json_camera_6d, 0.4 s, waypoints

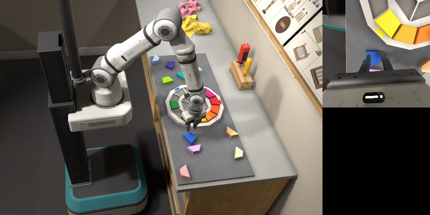R 149 101 1598, -6 68 73, 88 -30 36, 33. Base. Camera 1311, 6 -67 -74
{"arm": {"position": [0.149, 0.101, 1.598], "rotation": [-0.464, -0.669, 0.580, 0.883, -0.303, 0.357], "gripper": 0.033}, "base": [0.000, 0.000, 0.000]}

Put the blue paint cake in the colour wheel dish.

{"arm": {"position": [0.149, 0.124, 1.592], "rotation": [-0.617, -0.599, 0.511, 0.785, -0.421, 0.454], "gripper": 0.058}, "base": [0.000, 0.000, 0.000]}
